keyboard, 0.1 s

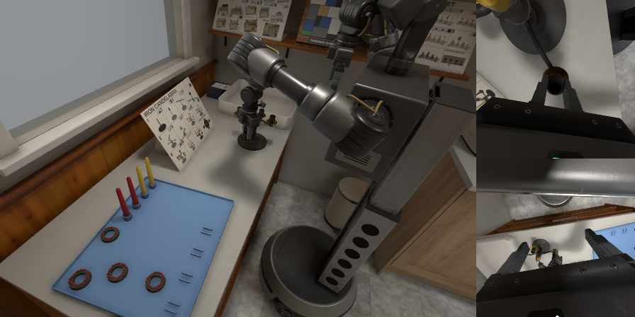R 344 304 788, 0 100 0, -30 0 -95, 110. L 90 643 945, 0 100 0, 50 0 -87, 28. Base. Camera 766, 5 64 77, 100 -8 0

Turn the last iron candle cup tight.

L> e9 x10
